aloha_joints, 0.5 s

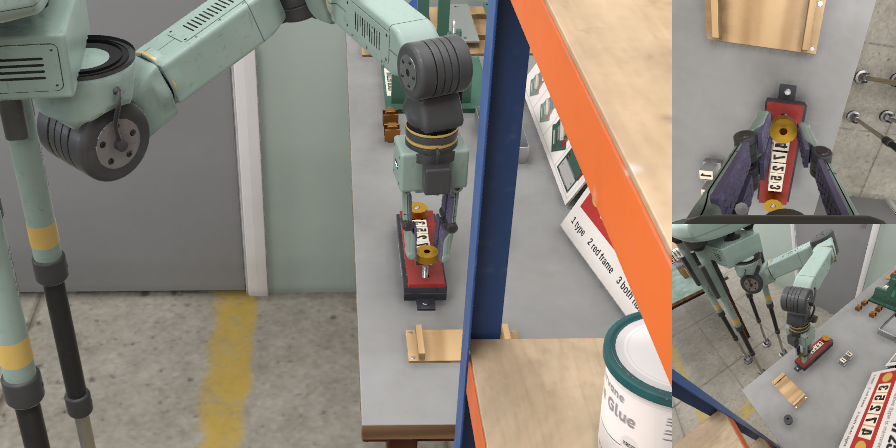R joints -40 110 83 112 69 89 -164, 648 -142 858, 0 0 -100, -100 -2 0, 27. Torso joints 556. Camera 421 -1228 1601, 8 84 -54, 99 -10 -1
[-0.701, 1.912, 1.451, 1.948, 1.213, 1.550, -2.860, 0.23, 0.556]

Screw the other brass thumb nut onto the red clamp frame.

[-0.699, 1.908, 1.461, 1.959, 1.222, 1.540, -2.864, 0.15, 0.556]
